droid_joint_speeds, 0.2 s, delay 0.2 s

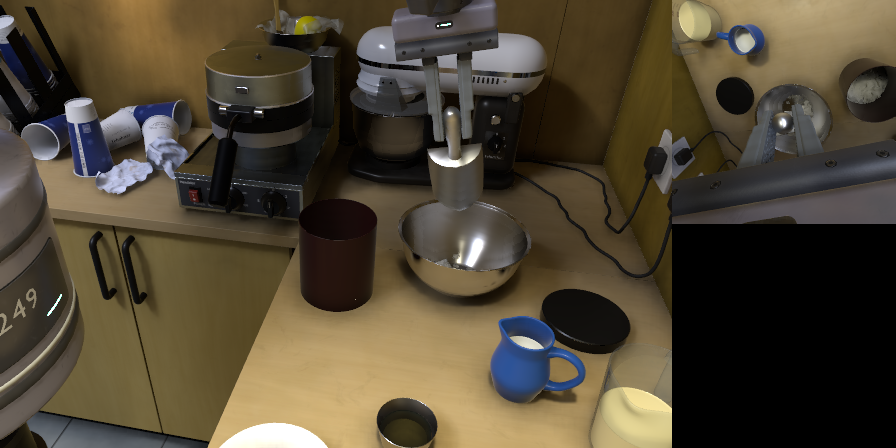R joints -27 47 69 -22 63 99, 593 274 1120, 19 3 -98, -98 -6 -19, 21. Torso joints 271. Camera 585 -388 1392, -17 82 -54, 98 21 1

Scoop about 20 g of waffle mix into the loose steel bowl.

[-0.36, 0.29, -0.44, -0.81, 0.41, 0.03, 0.88, 0.000]
